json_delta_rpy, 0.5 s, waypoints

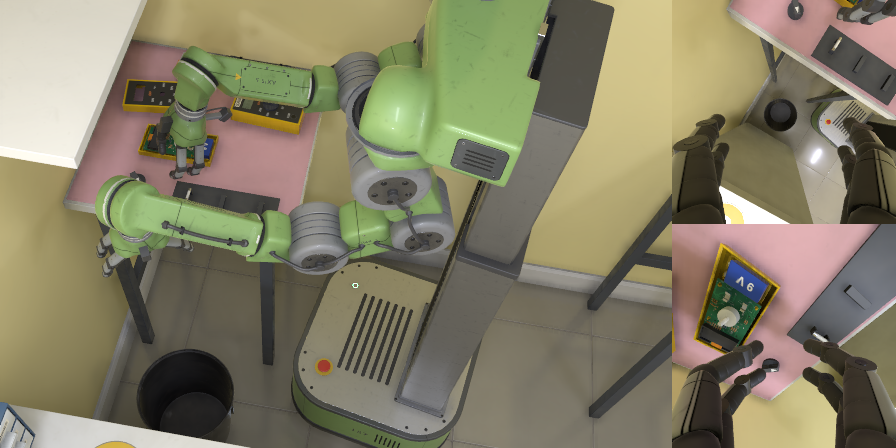R 523 58 75, 22 14 -97, -72 69 -6, 44, tips 18 -30 146, 18 30 147, -18 30 147, -18 -30 146. L 460 300 141, 15 -21 -97, -76 -65 3, 126, tips 18 74 147, 18 -74 147, -18 -74 147, -18 74 147. Base. Camera -10 858 1366, 12 -51 -85, -94 -33 7

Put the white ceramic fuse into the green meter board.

{"right": {"position": {"x": -19.1, "y": 35.7, "z": -4.0}, "rotation": {"roll": 6.2, "pitch": -2.5, "yaw": -30.6}, "grip": 0.34, "thumb": {"thumb_x": 0.0, "thumb_y": -0.1, "thumb_z": -0.2}, "index": {"index_x": 0.0, "index_y": 0.1, "index_z": -0.1}, "middle": {"middle_x": 0.0, "middle_y": 0.1, "middle_z": -0.1}, "ring": {"ring_x": 0.0, "ring_y": -0.1, "ring_z": -0.1}}, "left": {"position": {"x": -0.1, "y": 0.3, "z": -0.7}, "rotation": {"roll": 0.0, "pitch": -0.1, "yaw": 0.0}}, "base": {"forward": -0.2, "left": 0.1, "turn_left": 0.0}}
